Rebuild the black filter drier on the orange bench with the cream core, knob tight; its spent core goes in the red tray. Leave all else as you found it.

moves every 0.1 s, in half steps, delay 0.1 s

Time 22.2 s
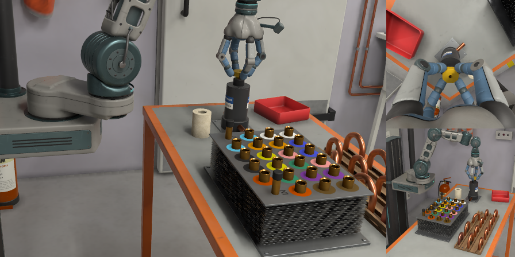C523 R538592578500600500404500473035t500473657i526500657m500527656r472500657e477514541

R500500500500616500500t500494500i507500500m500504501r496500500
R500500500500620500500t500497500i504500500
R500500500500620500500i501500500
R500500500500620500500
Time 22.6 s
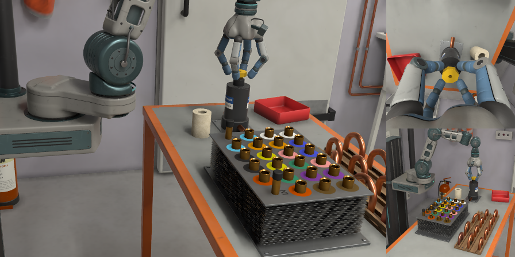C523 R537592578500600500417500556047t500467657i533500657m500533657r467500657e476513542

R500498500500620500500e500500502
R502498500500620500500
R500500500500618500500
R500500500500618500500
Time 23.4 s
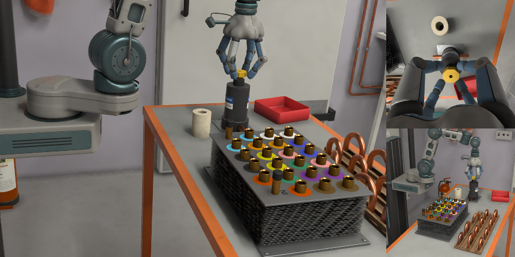C523 R537592578500600500561500579047t500467657i533500657m500533657r467500657e475512545

R500500500500620500500
R500500500500620500500
R500500500500620500500
R500500500500618500500e498498506
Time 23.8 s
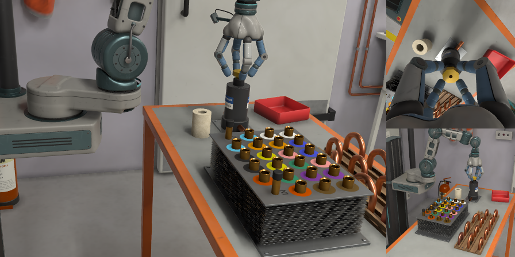C523 R537592578500600500600500505047t500467657i533500657m500533657r467500657e474511547

R500500500500618500500
R500500498500620500500
R500500500500620500500
R500500502500612500500
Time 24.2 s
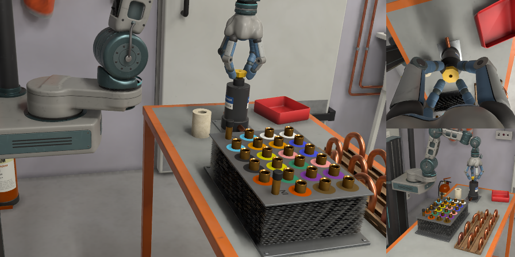C523 R537592578500600500560500420047t500467657i533500657m500533657r467500657e473511550

R500500500500570500500
R500500500500526500500
hold
hold
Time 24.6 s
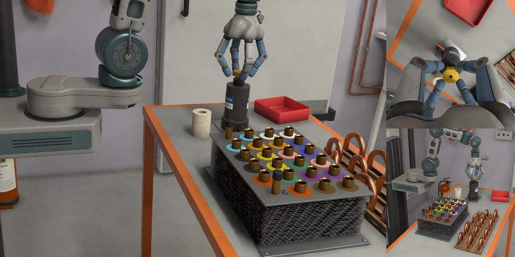C523 R537593578500600500521500402047t500467657i533500657m500533657r467500657e473511552

Rt500504500i496500500m500495500r504500500
R500498500500496500500
R500498498500492500500i496500500
R500500498500484500500t500504500i496500500m500495500r504500500
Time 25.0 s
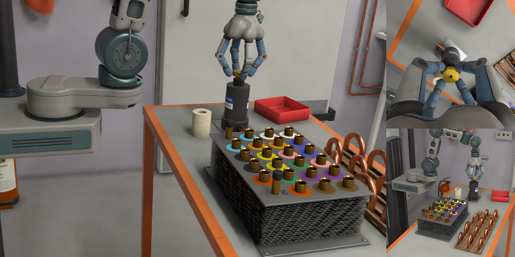C523 R537592578500600500524500403039t500470657i530500657m500528657r471500657e473511552

R500500500500446500500i496500500m500495500r504500500
R500500500500406500500t500504500i496500500
R500500500500386500500t500499500i496500500m500501500r501500500
R498500500500380500500t500505498i491500497m500490496r508500497
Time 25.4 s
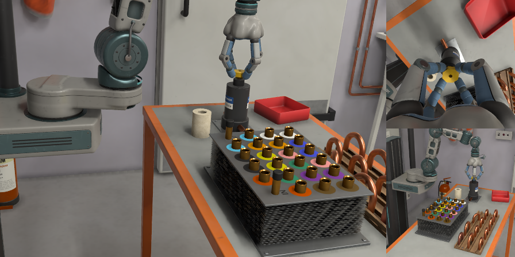C523 R538592578500600500573500431035t500473657i527500658m500526658r473500657e473511550

R500502500500380500500t500512494i481500491m500480490r518500491
R500502500500380500500t500518492i474500486m500471485r526500487
R498500500500380500500m500473485r525500487
R498500500500380502500t500515493m500474486
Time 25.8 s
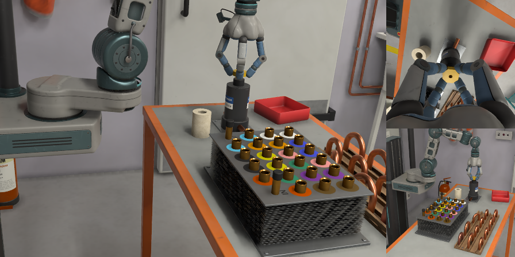C523 R538592578501600500600499501031t500475656i525500657m500525657r475500656e474511548

R500500500500380502500
R500500500500380500500
R498500500500382500500
R498500500500382500500
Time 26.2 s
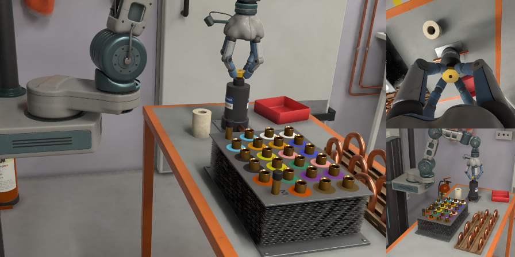C523 R538592578500600500564500577031t500475656i525500657m500525657r475500656e475512545

R500500500500380500500e508506486
R498500500500380500500
R500500500500380500500
R500500500500380500500
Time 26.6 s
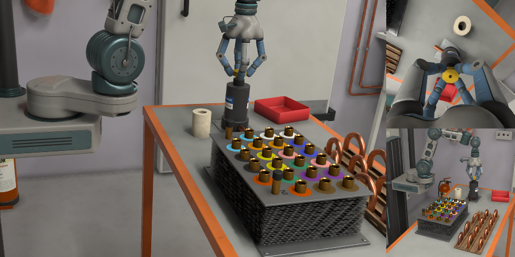C523 R537592578500600500472500596031t500475656i525500657m500525657r475500656e476513543

R500500500500380500500
R500500500500382500500
R500500500500382500500
R500500500500380498500
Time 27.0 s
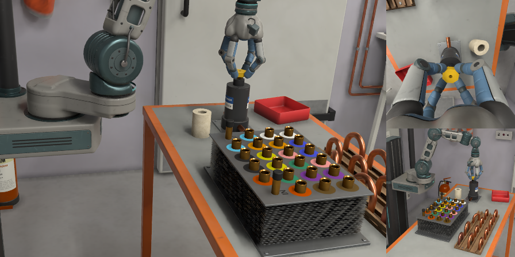C523 R537592578499600500414499551031t500475656i525500657m500525657r475500656e477513542

R500500500500380498500
R500500500500388500500
R500500500500428500500
hold
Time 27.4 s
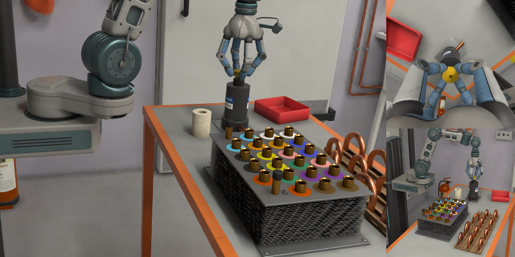C523 R537592578500600500404500472031t500475656i525500657m500525657r475500656e477514541

hold
R500500500500500500500
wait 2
R500500500500502500500t500508497i487500494m500486494r513500495
R500500500500504500500t500499500i499500500m500499500r499500500
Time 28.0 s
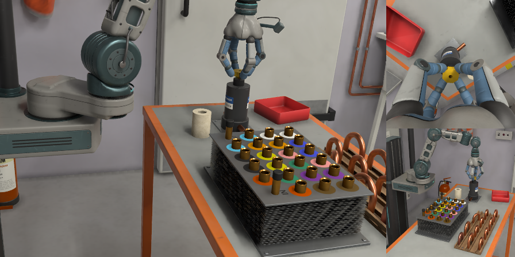C523 R537592578500600500405500468031t500475656i525500657m500525657r475500656e477514541

R500498500500506500500t500498500i502500500m500502500r498500500
R500498500500516500500t500496500i504500500m500504500r496500500
R500500500500554500500t500497500r497500500
R500500498500596500500m500503500
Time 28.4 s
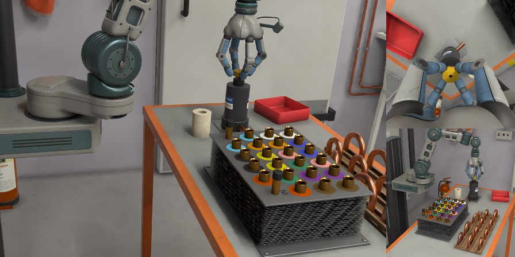C523 R537592578500600500403500478037t500471656i528500657m500528657r472500657e477514541

R500500500500616500500t500498500i503500500m500504500r497500500
R500500500500620500500i503500500e498500502
R500500500500620500500t500498501r498500500
R500500500500620500500
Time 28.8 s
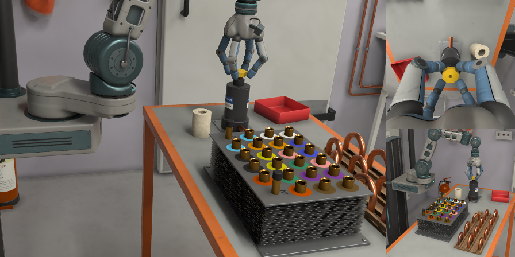C523 R537592578500600500418500557044t500469656i532500657m500532657r469500657e477513541

R500500502500620500500m500501500r499500501
R500500500500622500500t500499500i501500500
R500498498500622500500r499500500
R500500500500620502500r499500500
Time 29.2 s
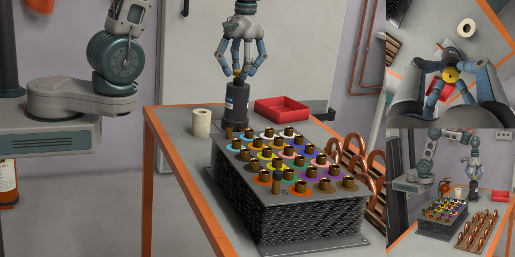C523 R537592578500600500491500600046t500467657i533500657m500533657r468500658e476513543

R500500502500620502500
R500500500500620500500e500498504
R500500498500620500500
R500500498500620500500
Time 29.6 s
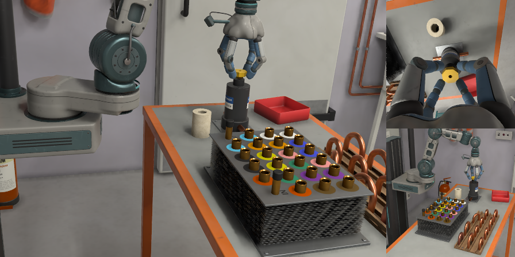C523 R537592578500600500571500571047t500467657i533500657m500533657r467500657e475512545

R500500502500620500500
R500500502500620500500
R500500498500620500500
R500500498500620500500
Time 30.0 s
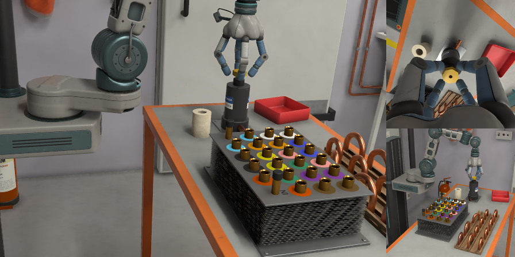C523 R537592578500600500598500480047t500467657i533500657m500533657r467500657e474511548

R500500500500620500500
R498500500500620500500
R500500500500620500500
R500500500500612500500e496498510
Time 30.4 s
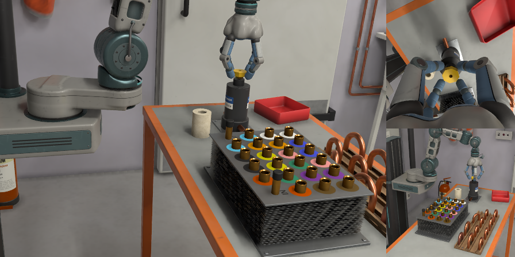C523 R537592578500600500557500418047t500467657i533500657m500533657r467500657e473511550

R500498500500572500500
R500498500500528500500
hold
hold
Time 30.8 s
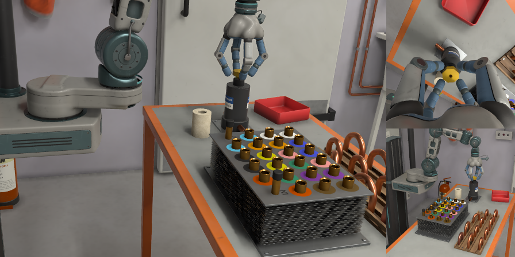C523 R537592578500600500517500401047t500467657i533500657m500533657r467500657e472511552

hold
R500500498500498500500t500504500i496500500m500495500r505500500
R500500500500496500500
R500500500500494500500t500504500i496500500
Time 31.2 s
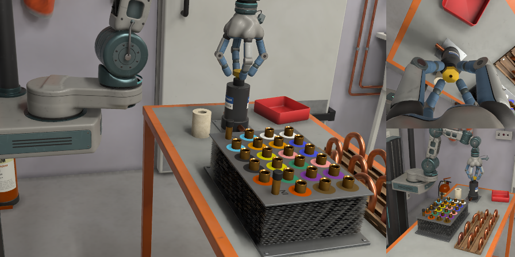C523 R537592578500600500518500402043t500469657i532500657m500531657r469500657e472511552

R500500500500484500500t500504500i496500500m500495500r505500500
R500500500500446500500t500504500i496500500m500495500r505500500
R500500500500404500500t500504500i496500500m500495500r505500500
R500500500500384500500t500499500i500500501m500499500r501500500
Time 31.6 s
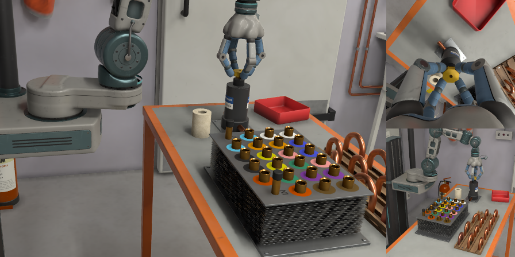C523 R537592578500600500544500410035t500473657i528500657m500527658r474500658e473511551

R500500500500380500500t500506497i490500496m500489495r510500495
R500502500500380500500t500513494i480500490m500479489r520500490
R500502500500378500500t500518491i473500485m500472484r527500485
R500500500500378500500t500516492i474500486m500473485r526500486
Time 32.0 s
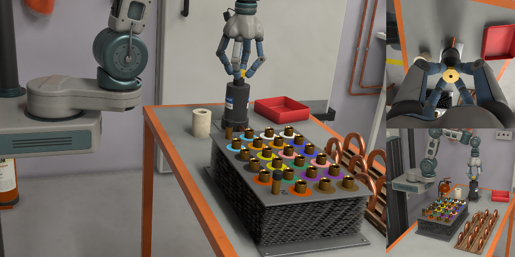C523 R537592578500600500597500476032t500474656i526500657m500525657r475500657e473511548

R500498500500380502500i475500487m500474486
R500498500500380502500
R498500500500380500500t500515493
R498498500500380500500
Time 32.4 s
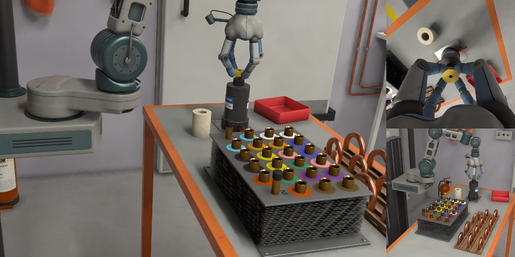C523 R538592578500600500581500559031t500475656i526500657m500525657r476500657e475512546

R498498500500380500500
R498500500500378500500
R498500500500378500500
R498500500498380500500e508508488
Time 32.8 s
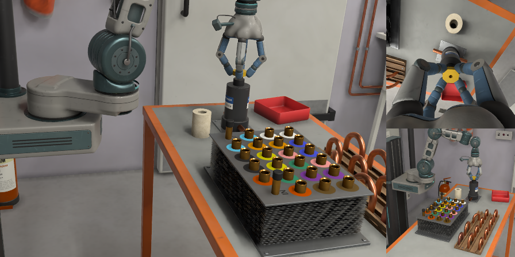C523 R538592578500600500506500600031t500475656i526500657m500525657r476500657e475512544

R498500500500380500500
R498500498500380500500
R498500498500380500500
R498500498498380500500
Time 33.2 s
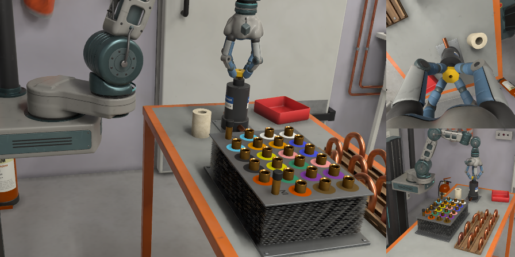C523 R538592578500600500427500569031t500475656i526500657m500525657r476500657e477513541

R498500498500380500500
R498500498500380500500
R500500498500386500500
R500500498500428500500
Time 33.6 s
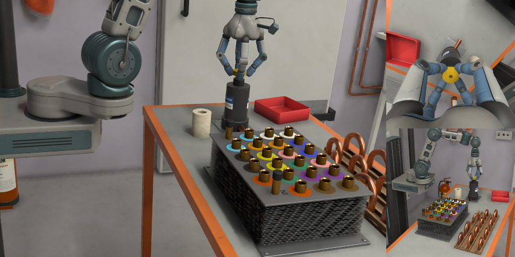C523 R537592578500600500401500489031t500475656i526500657m500525657r476500657e477514541

R500500498500472500500
hold
hold
R500500498500504500500t500511495i481500490m500480490r519500490
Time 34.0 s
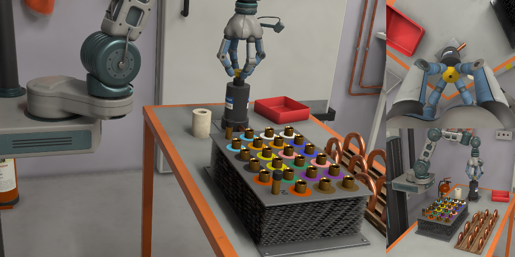C523 R537592578500600500406500467031t500475656i526500657m500525657r476500657e477514540

R500500498500506500500t500504498i493500497m500493497r507500497
R500500498500508500500t500499500i501500500m500501500r499500500
R500498498500516500500t500497500i503500500m500503500r497500500
R500500498500554500500t500496500i505500500m500504500r496500500
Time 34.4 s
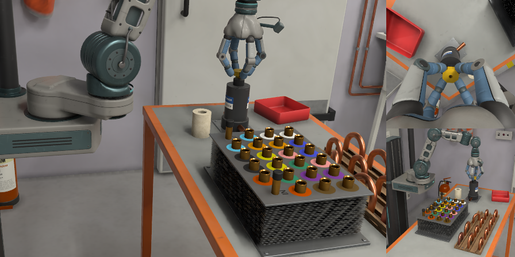C523 R537592578500600500404500473035t500473656i527500657m500527657r473500657e477514540

R500500500500596500500
R500500502500616500500t500498500m500503500
R500500502498620500500i501500500r499500500
R500500500498620500500m500502500r498500500
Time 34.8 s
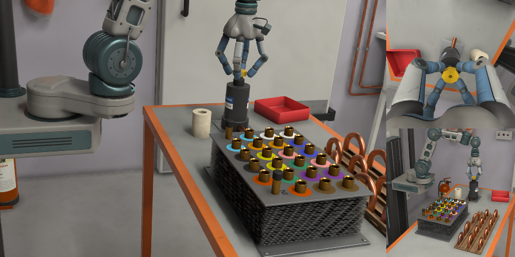C523 R537592578500600500407500537041t500470656i531500657m500530657r470500657e477514541

R500500500500620500500t500499500i501500500m500502500r497500500
R500500500500620500500t500498501m500502500e498498500
R500498500500620500500i502500501
R500498498500620500500m500501500
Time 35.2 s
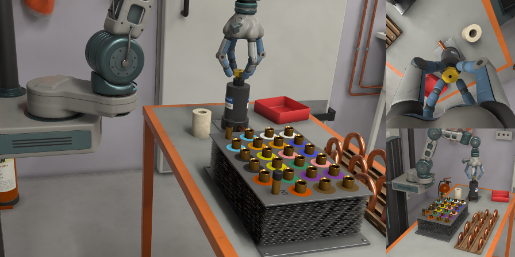C523 R537592578500600500469500595044t500468657i532500657m500532657r468500657e476513542

R500500500500620500500
R500502500500620500500t500499500
R500500500500620500500
R500500500500620500500
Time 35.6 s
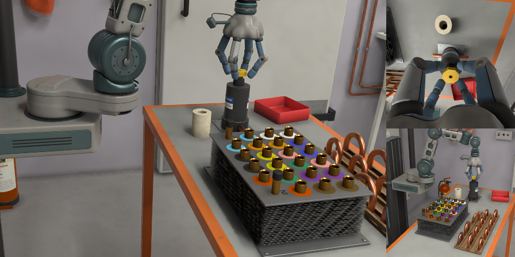C523 R537592578500600500562500578046t500467657i533500658m500533657r467500657e475512544

R500500500500620500500
R500500500500620500500
R500500500500620500500
R500500500500620500500e498500506
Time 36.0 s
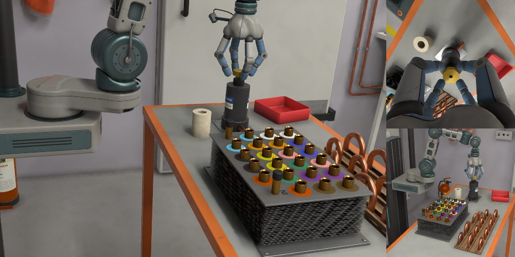C523 R537592578500600500599500514047t500467657i533500658m500533657r467500657e474511546

R500500500500620500500
R500498498500620500500
R500498502500620500500
R500500502500620500500
